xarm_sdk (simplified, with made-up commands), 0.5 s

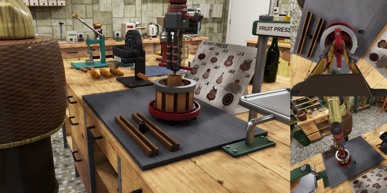R 527 -317 1052, 0 1 -100, 93 37 0, 30. Base. Camera -98 -1048 1234, 53 79 -31, 83 -56 0
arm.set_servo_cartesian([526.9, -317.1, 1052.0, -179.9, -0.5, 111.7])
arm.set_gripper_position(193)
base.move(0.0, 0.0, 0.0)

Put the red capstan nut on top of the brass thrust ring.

arm.set_servo_cartesian([526.5, -317.1, 1043.8, -179.9, -0.6, 111.7])
arm.set_gripper_position(1)
base.move(-0.1, -0.1, 0.0)
